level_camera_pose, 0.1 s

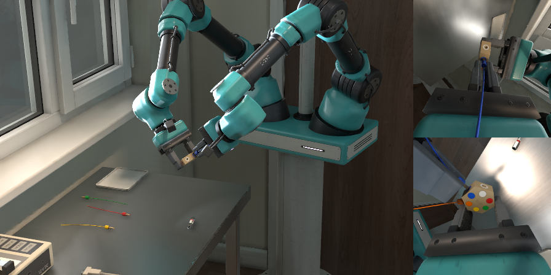R -73 715 1809, 53 77 -35, -80 32 -50, 45. L -29 674 1782, -63 65 43, -56 -76 33, 8. Camera 1611, -1 34 94, 100 2 0
R482679702553577465420532450045 L493669696437565543444424533008

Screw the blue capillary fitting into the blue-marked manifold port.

R482679702553577465420532450035 L492669696437565543444424533000
